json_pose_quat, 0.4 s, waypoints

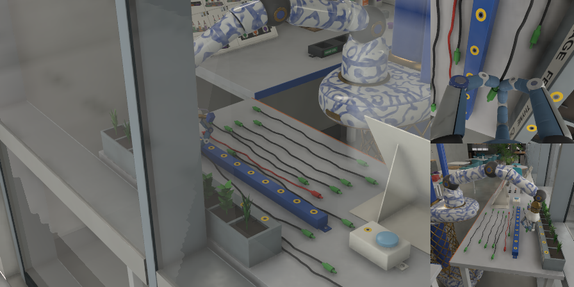R 628 -109 67, -16 10 -98, 96 -20 -18, 3, tips 0 -14 134, 1 2 132, -10 7 131. Base. Camera 1569 1372 1013, -50 -73 -47, -81 58 -5
{"arm": {"position": [0.628, -0.109, 0.067], "rotation": [0.089, -0.775, -0.626, 0.031], "gripper": 0.003, "thumb": [0.000, -0.014, 0.134], "index": [0.001, 0.002, 0.132], "middle": [-0.010, 0.007, 0.131]}, "base": [0.000, 0.000, 0.000]}

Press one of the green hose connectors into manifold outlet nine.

{"arm": {"position": [0.625, -0.181, 0.097], "rotation": [0.111, -0.848, -0.466, -0.228], "gripper": 0.000, "thumb": [0.000, -0.006, 0.129], "index": [-0.007, -0.004, 0.126], "middle": [-0.005, 0.003, 0.128]}}
